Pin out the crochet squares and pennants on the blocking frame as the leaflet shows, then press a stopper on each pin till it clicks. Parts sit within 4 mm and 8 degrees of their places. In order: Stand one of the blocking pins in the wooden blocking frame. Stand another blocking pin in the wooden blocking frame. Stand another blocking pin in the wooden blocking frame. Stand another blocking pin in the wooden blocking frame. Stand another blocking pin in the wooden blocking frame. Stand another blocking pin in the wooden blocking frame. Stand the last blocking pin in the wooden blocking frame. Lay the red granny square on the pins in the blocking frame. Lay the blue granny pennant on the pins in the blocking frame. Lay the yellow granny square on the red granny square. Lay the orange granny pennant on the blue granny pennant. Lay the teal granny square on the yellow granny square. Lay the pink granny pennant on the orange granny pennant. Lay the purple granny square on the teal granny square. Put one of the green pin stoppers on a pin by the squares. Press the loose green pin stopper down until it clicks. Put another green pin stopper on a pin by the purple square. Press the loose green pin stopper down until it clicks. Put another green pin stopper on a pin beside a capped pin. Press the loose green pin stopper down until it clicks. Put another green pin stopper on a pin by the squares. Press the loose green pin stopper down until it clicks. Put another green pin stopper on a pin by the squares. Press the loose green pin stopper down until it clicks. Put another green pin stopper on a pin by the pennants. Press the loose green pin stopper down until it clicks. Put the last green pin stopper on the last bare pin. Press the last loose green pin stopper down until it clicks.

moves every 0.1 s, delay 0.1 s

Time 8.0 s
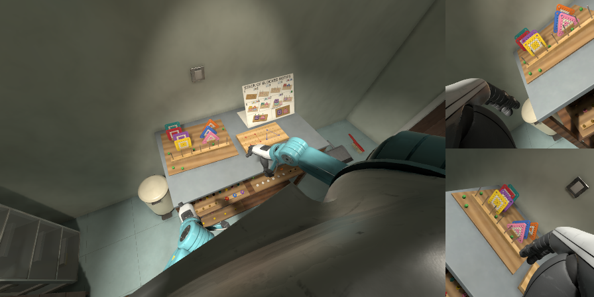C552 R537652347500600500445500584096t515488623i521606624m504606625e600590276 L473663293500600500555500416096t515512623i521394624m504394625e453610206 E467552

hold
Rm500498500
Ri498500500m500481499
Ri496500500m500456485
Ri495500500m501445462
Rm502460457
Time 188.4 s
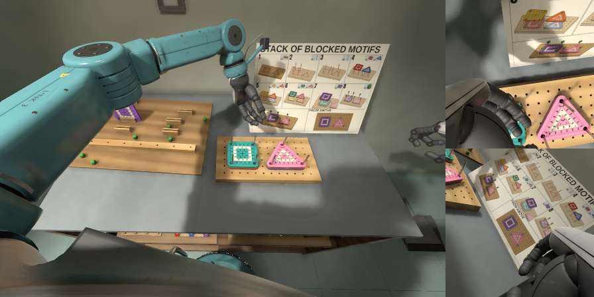C555 R638598317493599510450488586009t518530607i518564607m507543574e632544227 L525589341553544427521410461021t515471624i524435625m506435625e448541319 E514555

L447496515513510508500e465483500
L447496515514510508500
L448497514514510508500
L448497514514510508500
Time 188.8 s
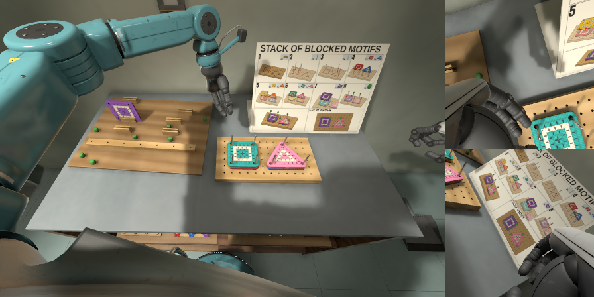C555 R638598316493599510450488586009t518530607i518564607m507543574e632544226 L502587347537563432523423441022t515471624i524435625m506435625e433534319 E514555

L448496514513510508500
L447496514513510508500e467488490
L447497514514510508500
L448497513514510508500
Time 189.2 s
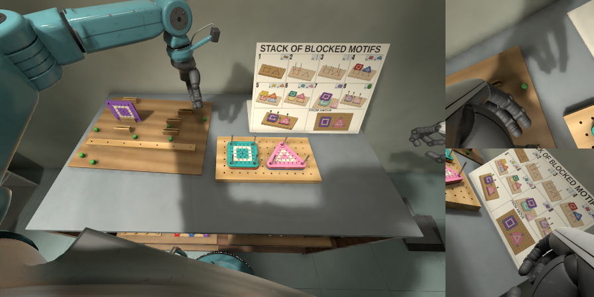C555 R638598316493599510450488586009t518530607i518564607m507543574e632544226 L479587354520579442522439424022t515471624i524435625m506435625e418530315 E514555

L448497513513509508500
L447497514513509508500
L447497514514510508500e468497481
L447498513514510508500e469496479
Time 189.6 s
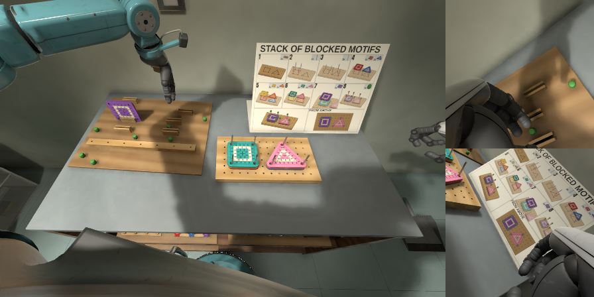C555 R638598317493599510450488586009t518530607i518564607m507543574e632544227 L456586360503591458516458411022t515471624i524435625m506435625e404529309 E514555

L448497513514510508500
L448498512514509508500
L447498513514509508500
L448499513513509508500
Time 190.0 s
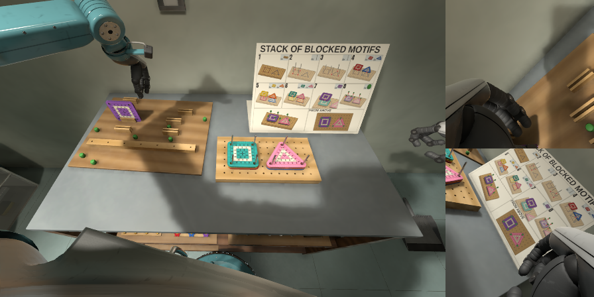C555 R638598317493599510450488586009t518530607i518564607m507543574e632544227 L433585367487597479506479402022t515471624i524435625m506435625e390529299 E514555

L452504511512509507500
L459510509511508506500
L474516506507505504500
L489518503503502502500
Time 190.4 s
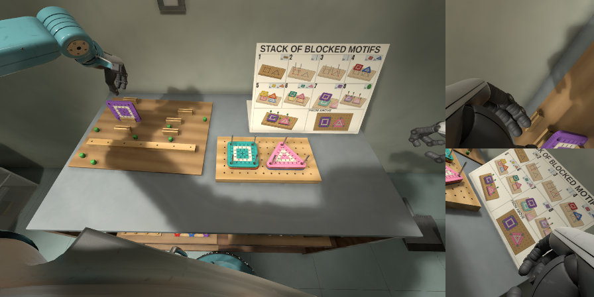C555 R638598317493599510450488586009t518530607i518564607m507543574e632544227 L412587372476597498494497400022t515471624i524435625m506435625e381532289 E514555

L498513501
hold
hold
L500500500
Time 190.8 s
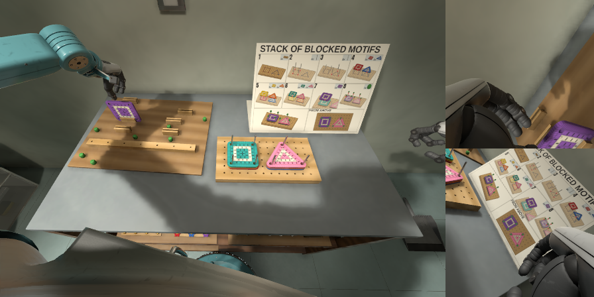C555 R638598317493599510450488586009t518530607i518564607m507543574e632544227 L409592373474597501493499400022t515471624i524435625m506435625e380534288 E514555

L500501500
L498507500
L497513500501500500500
L495517501
L495519501t500499500i500501500m500502500
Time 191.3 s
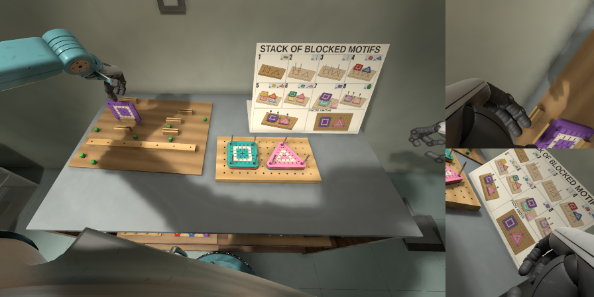C555 R638598317493599510450488586009t518530607i518564607m507543574e632544227 L409595373474597502492500400022t515471624i524435625m506435625e380534288 E514555

L496517501t500496500i500503500m500504500
L497513500e500500500
L498507500i500504500m501504500e500498500
Lt500497500i500504500
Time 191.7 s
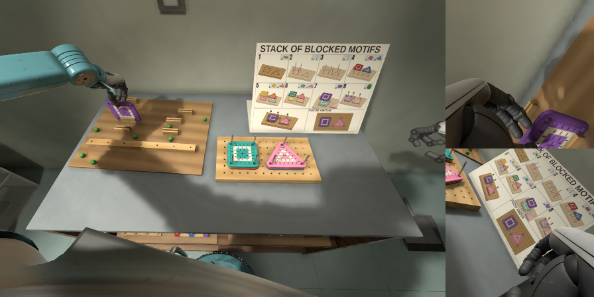C555 R638598317493599510450488586009t518530607i518564607m507543574e632544227 L407602373474597502492500400016t516468624i524437625m506438625e380536288 E514555

hold
Lt500497500i499500500m500501500
Lt499500500i500501500m500502500
Lt499497500i500504500m500504500
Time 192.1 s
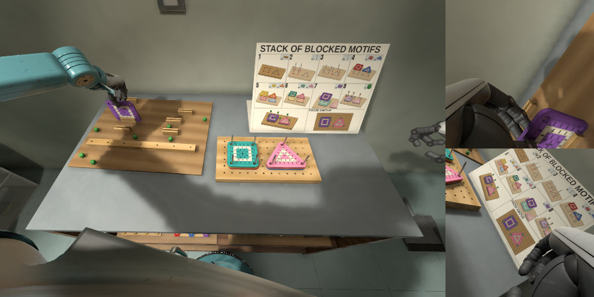C555 R638598317493599510450488586009t518530607i518564607m507543574e632544227 L407602374474597502492500400010t516465624i524440625m507441625e380535288 E514555

Li500504500m500504500
Lt500497500i500504500m500505500
Lt500497500i500504500m500505500
Lt500501500i500504500m499500500
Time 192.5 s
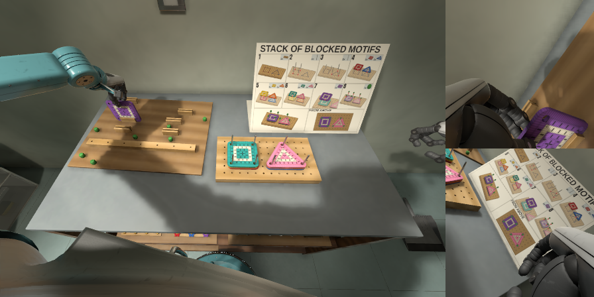C555 R638598317493599510450488586009t518530607i518564607m507543574e632544227 L407602374474597502492500400003t515463624i524444625m507446625e380535288 E514555

Li500505500
Lt501493498i499502499m499504498
Lt502484495i498504498m500508497
Lt502479492i498506496m500510495
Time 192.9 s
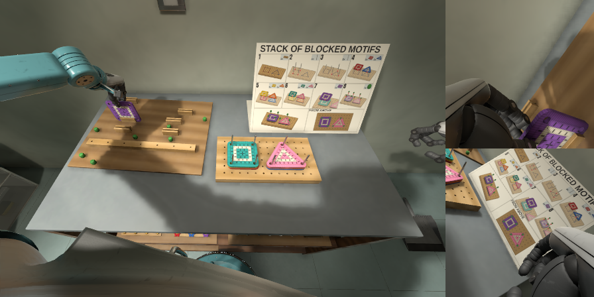C555 R638598317493599510450488586009t518530607i518564607m507543574e632544227 L407602374474597502493500400002t515464624i524447625m506447625e380535288 E514555

Li498508497
Li498508497
Lt502482493
Lm498510495
L500498500
L500490500
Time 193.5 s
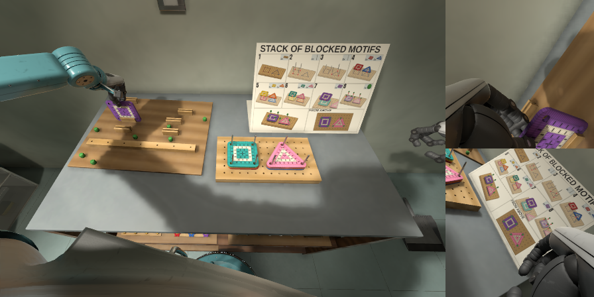C555 R638598317493599510450488586009t518530607i518564607m507543574e632544227 L407602373474597502492500400000t515462624i523447625m508447625e380535288 E514555

L500481500
L502472499500499499500
L505469498498498499500
L516477494495494495500
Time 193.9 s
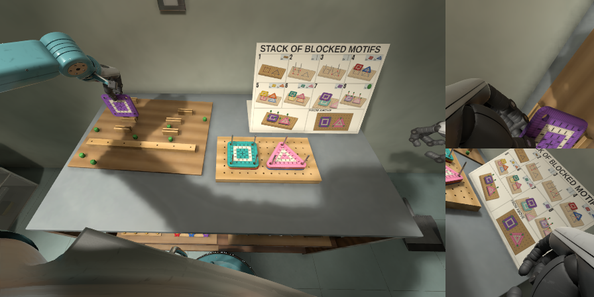C555 R638598317493599510450488586009t518530607i518564607m507543574e632544227 L407593373475597502493500400000t515462624i523447625m508448625e379534287 E514555

L527490489491490492500
L532497487490487490500
L533498487489487490500
L533498487489487490500e513493515
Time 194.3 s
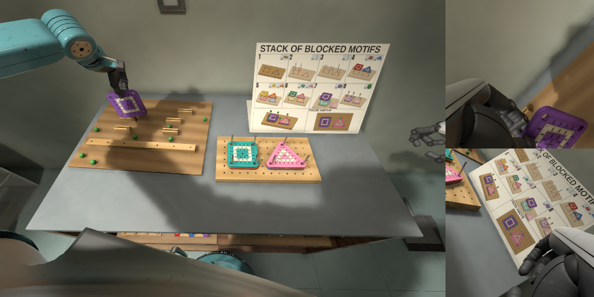C555 R638598317493599510450488586009t518530607i518564607m507543574e632544226 L418589368487598487508488401000t516462624i523447625m508448625e382532290 E514555

L533498486489487490500
L532498486489487490500
L532499486489487489500
L532499486490487489500
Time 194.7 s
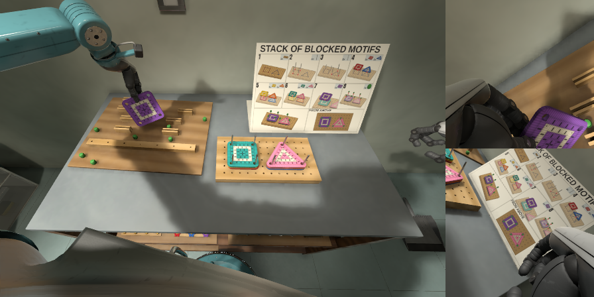C555 R638598317493599510450488586009t518530607i518564607m507543574e632544227 L433588362506596471523470407000t516462624i523447625m508448625e387530296 E514555

L532499486490487489500
L532499486489488490500
L532499486489488490500e510499509
L532499486489487489500e508499507
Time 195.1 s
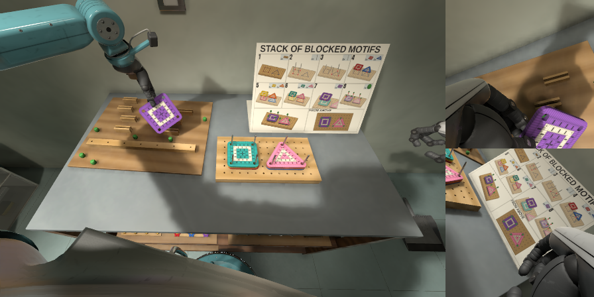C555 R638598317493599510450488586009t518530607i518564607m507543574e632544227 L448587355526588460533453419000t516462624i523447625m508448625e391530300 E514555

L532499485490487489500e507501506
L532499485490487490500e508501506
L532500485489487490500
L532500485489487489500
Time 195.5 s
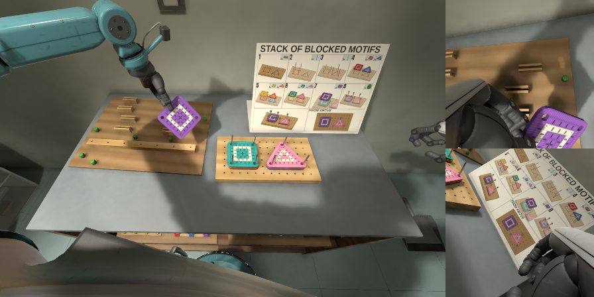C555 R638598317493599510450488586009t518530607i518564607m507543574e632544227 L462587349547576455539436434000t516462624i523447625m508448625e395531303 E514555

L532500485490488489500
L532499484490488489500
L532500484489487489500
L532500484489487490500t501482493i499507497m498510495
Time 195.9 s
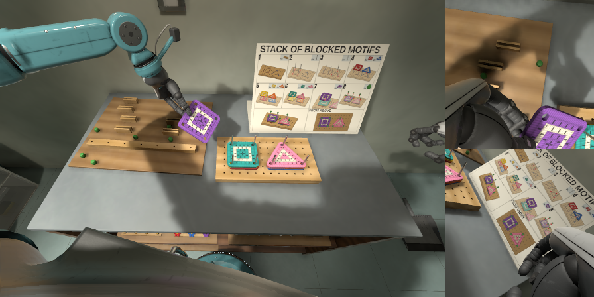C555 R638598317493599510450488586009t518530607i518564607m507543574e632544227 L477586342566559455538421453000t516462624i523447625m508448625e397533305 E514555

L532500484490487490500
L533500484490487489500
L533500484489487489500e504506503
L533501483489487489500e504505503
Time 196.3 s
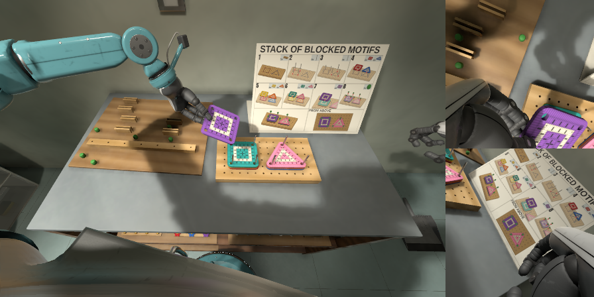C555 R638598317493599510450488586009t518530607i518564607m507543574e632544227 L491585335582541461533409473000t516462624i524446625m508448625e399537306 E514555

L532503484490488490500
L528515485491489491500
L523527488493491492500
L513530493496494495500
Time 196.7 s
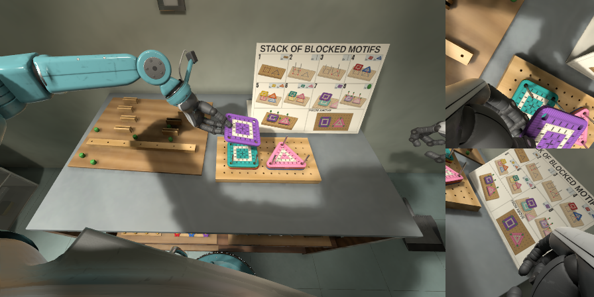C555 R638598317493599510450488586009t518530607i518564607m507543574e632544227 L505589329593524471523403491000t516462624i524446625m508448625e401540307 E514555

L505524497
L501513500
L500505500i499506497m497511494
hold
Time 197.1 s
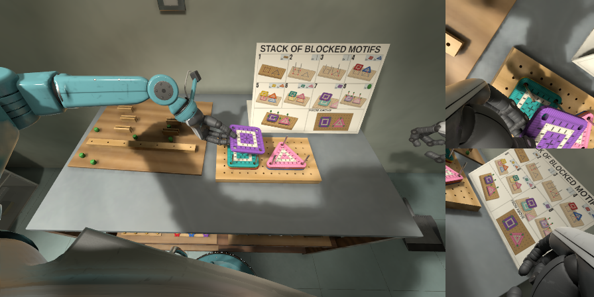C555 R638598317493599510450488586009t518530607i518564607m507543574e632544227 L507597328594521474520402494000t516462624i524446625m508448625e403546308 E514555

hold
L499501500501501501500m500508496
L499503500503502501500
L499504500504502500500
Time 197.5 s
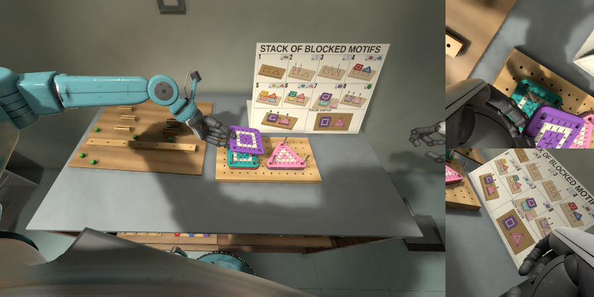C555 R638598317493599510450488586009t518530607i518564607m507543574e632544227 L507597328594522474521402493000t515462624i524446625m505448625e403546308 E514555

L499504500505502500500
L499503500504502501500
L500504500503502501500
L500507500502502501500
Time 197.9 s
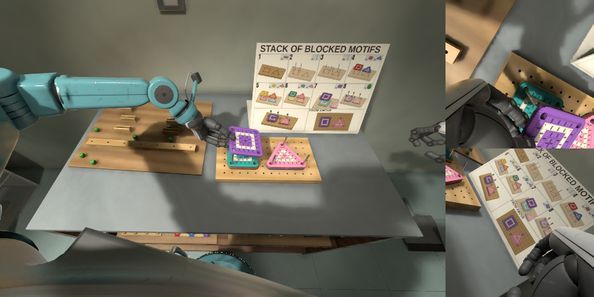C555 R638598317493599510450488586009t518530607i518564607m507543574e632544227 L506599328593524472521403486000t515462624i524446625m505448625e403546307 E514555

L499511500501501500500t500483494
L500514500
L500516500
L501513500
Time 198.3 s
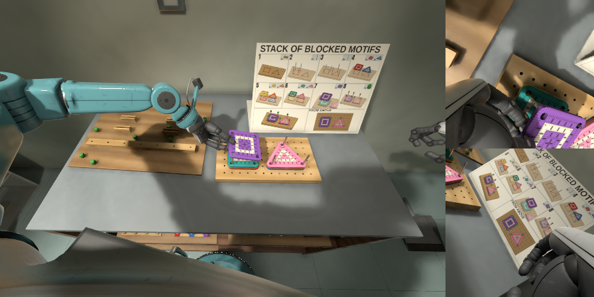C555 R638598317493599510450488586009t518530607i518564607m507543574e632544227 L506604328593525471521403485000t515462624i524446625m505448625e403548307 E514555

L501510499
L501505500
hold
hold
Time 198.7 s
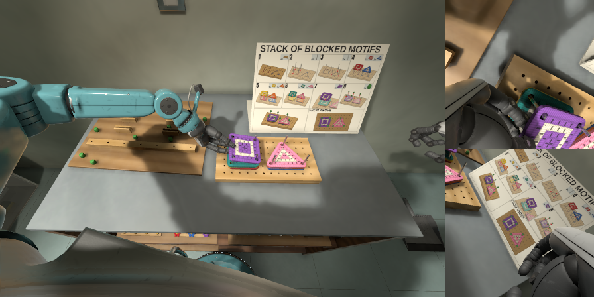C555 R638598317493599510450488586009t518530607i518564607m507543574e632544227 L507607328593525471521403485000t515462624i524446625m505448625e404550307 E514555

hold
L501502500501500501500
L501504500501500503500
L502504500501500503500
L501504500501500502500
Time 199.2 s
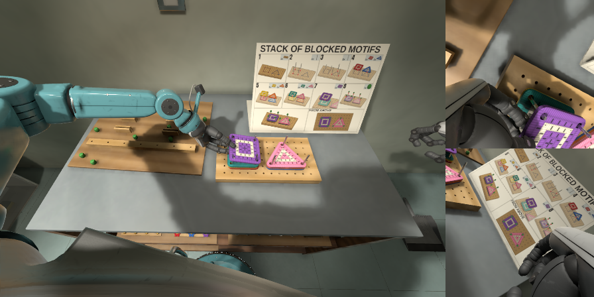C555 R638598317493599510450488586009t518530607i518564607m507543574e632544227 L507608328592526471523404484000t515462624i524446625m505448625e405550308 E514555

Lt500483493m500509495e502496502
L500501500501500501500
hold
hold
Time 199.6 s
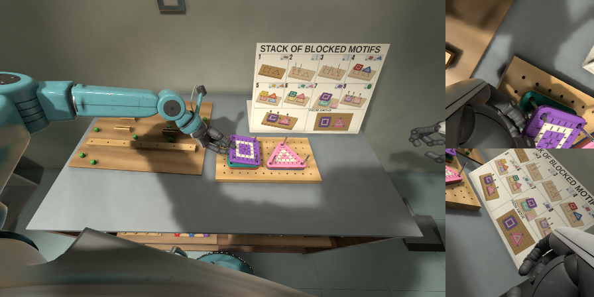C555 R638598317493599510450488586009t518530607i518564607m507543574e632544227 L507609328592529472525405483000t515462624i524446625m505448625e406549309 E514555

Lt499487495i499505498m500507496
Lt500496499i500502500m500503499
Lt500501500i500499500m500499500
Lt500501500i500499500m500499500
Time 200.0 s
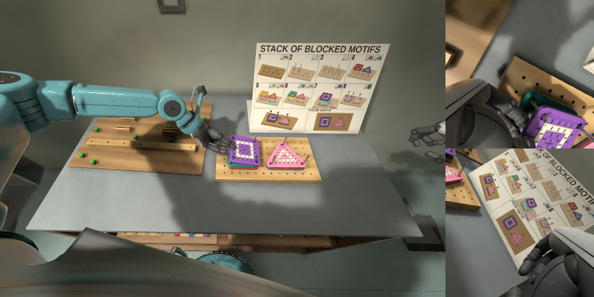C555 R638598317493599510450488586009t518530607i518564607m507543574e632544227 L507609328591529472525405482001t515462624i524446625m505447625e406549309 E514555

Lt500501500i500498500m500498500
Lt500502500i500497500m500498500
Lt500504500i500496500m500496500
Lt500503500
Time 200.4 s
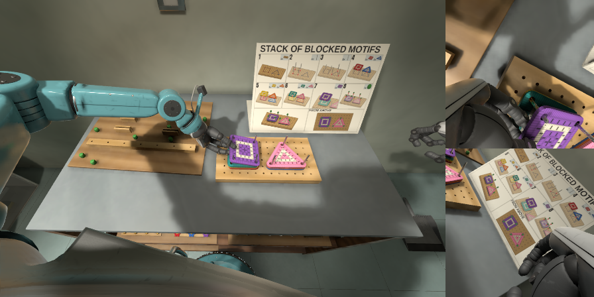C555 R638598317493599510450488586009t518530607i518564607m507543574e632544227 L507609328591529472525405482005t515464624i524443625m505445625e406549309 E514555

Lt500501500
hold
hold
hold
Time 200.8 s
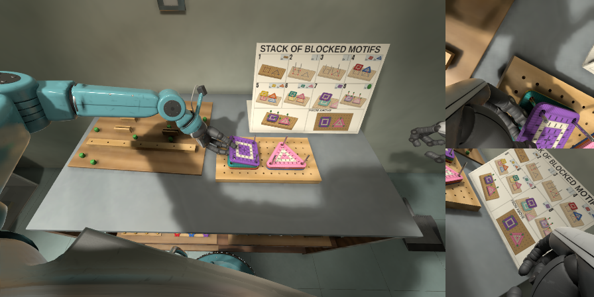C555 R638598317493599510450488586009t518530607i518564607m507543574e632544227 L507609328591529472525405482011t515467624i524440625m505442625e406549309 E514555

L493500502t500504500i500495500m500494500
L487499504t500506500i500493500m501492500
L484493504m501493500
L485487504500501500500i499497500m501496500
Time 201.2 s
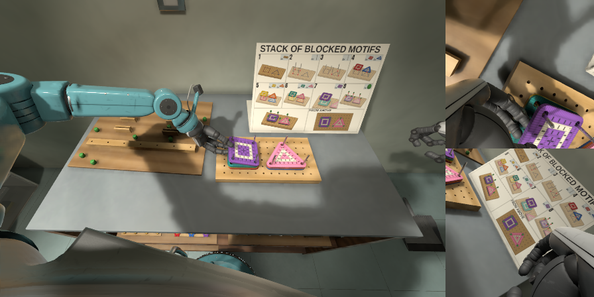C555 R638598317493599510450488586009t518530607i518564607m507543574e632544227 L504609329591529472525405482021t515471624i525435625m505436625e404549308 E514555

L482478505502503502500
L477473507504504504500
L466480510508507507500
L455492511510510509500
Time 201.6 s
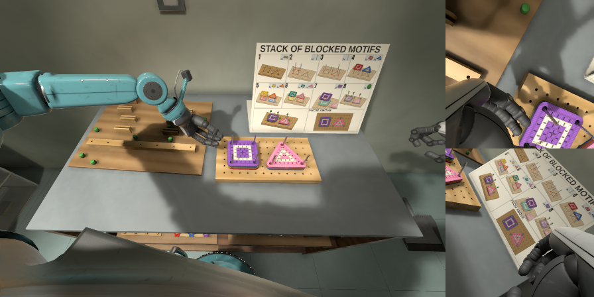C555 R638598317493599510450488586009t518530607i518564607m507543574e632544227 L495600331589534470528407477024t515473624i524433625m506433625e398544305 E514555

L450497513511511511500
L450498513512511511500
L450498513512512511500e483489485
L450499513512512511500e484489485
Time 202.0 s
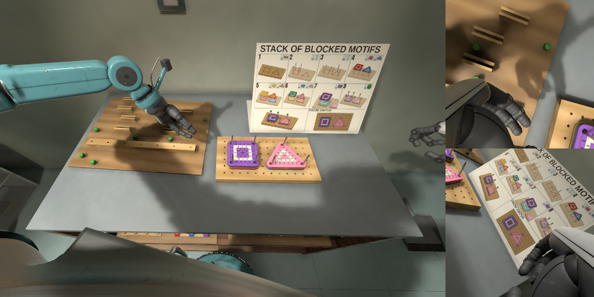C555 R638598317493599510450488586009t518530607i518564607m507543574e632544227 L473599336577553464536417457024t515473624i524433625m506433625e390540299 E514555

L450498513512511511500
L450499512512511511500
L450499512512511512500
L450499512512511512500
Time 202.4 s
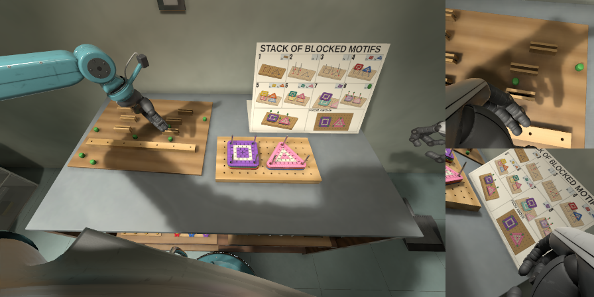C555 R638598316493599510450488586009t518530607i518564607m507543574e632544226 L451599342561570463539433437024t515473624i524433625m506433625e383536291 E514555

L451498513512511511500
L450498512512511511500
L450499512512511511500
L451499511512511511500
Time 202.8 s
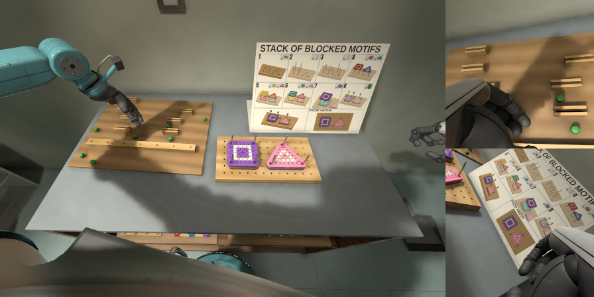C555 R638598316493599510450488586009t518530607i518564607m507543574e632544226 L429599347542585469537452420024t515473624i524433625m506433625e377536283 E514555

L451499511512511511500
L450499511512510511500
L450500511512510511500
L450500511512511512500
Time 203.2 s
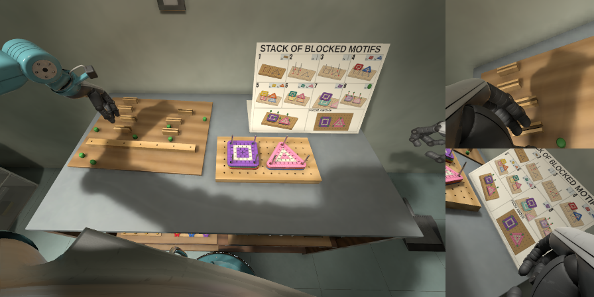C555 R638598316493599510450488586009t518530607i518564607m507543574e632544226 L407599352524595479530473409024t515473624i524433625m506433625e373536275 E514555

L451501511512511512500
L452503511512511511500
L457515509510509509500
L466527507508507507500
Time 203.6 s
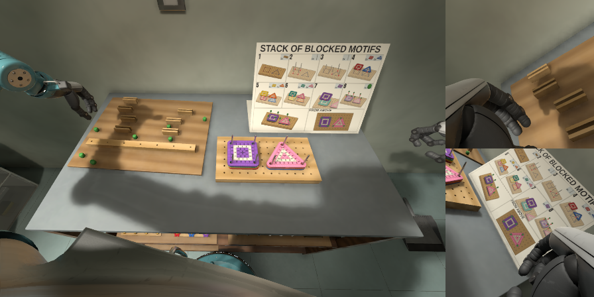C555 R638598316493599510450488586009t518530607i518564607m507543574e632544226 L386600358506600494517493402025t515473624i524433625m506433625e370536268 E514555

L481529504505504504500
L493524501502502502500
L499514500
hold
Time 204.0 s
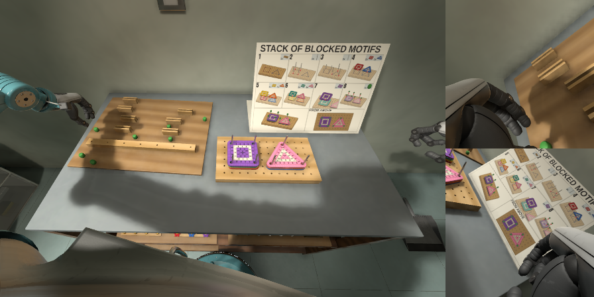C555 R638598316493599510450488586009t518530607i518564607m507543574e632544226 L379611359500600499512499401025t515473624i524433625m506433625e370537268 E514555

hold
hold
L500506500501500500500
L500513499
L501518499501499500500
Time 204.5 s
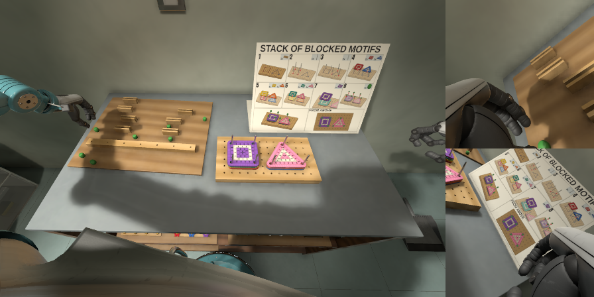C555 R638598316493599510450488586009t518530607i518564607m507543574e632544226 L379612359500600500512500401025t515473624i524433625m506433625e370537269 E514555

L501518500
L500516500
L500513500
L500508500
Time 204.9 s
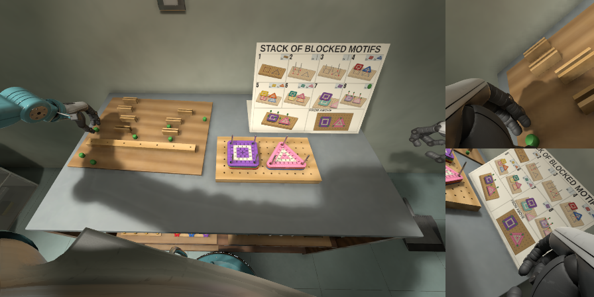C555 R638598316493599510450488586009t518530607i518564607m507543574e632544226 L379620359500600501513501401025t515473624i524433625m506433625e371539271 E514555

hold
hold
Lt500497500i500502500m500503500
Lt500494500i500504500m500505500
Li500504500m500505500
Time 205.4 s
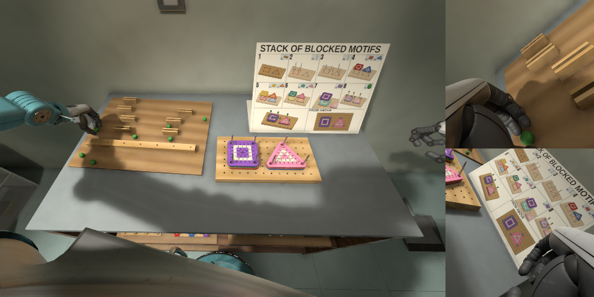C555 R638598316493599510450488586009t518530607i518564607m507543574e632544226 L379622359500600501513501401024t515472624i524433625m506434625e371539272 E514555

Lt500495500i500504500m500505500
Lt500496500i500504500m500505500
Lt500496500i500504500m500505500
Lt500501500i500505500m500503500
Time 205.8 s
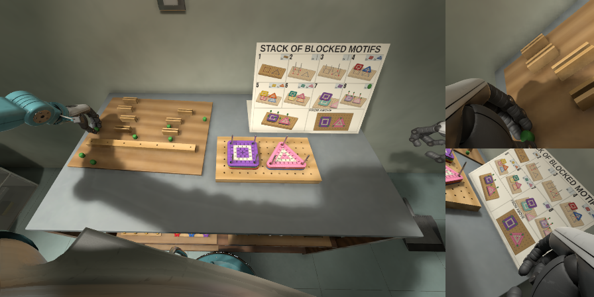C555 R638598316493599510450488586009t518530607i518564607m507543574e632544226 L379622359500600501513501401012t515466624i524439625m506440626e371539272 E514555

Lt500498499i500501500m500501499
Lt501493498i500501499m500502498
Lt501491497m500502498
Lt501494498m500502499
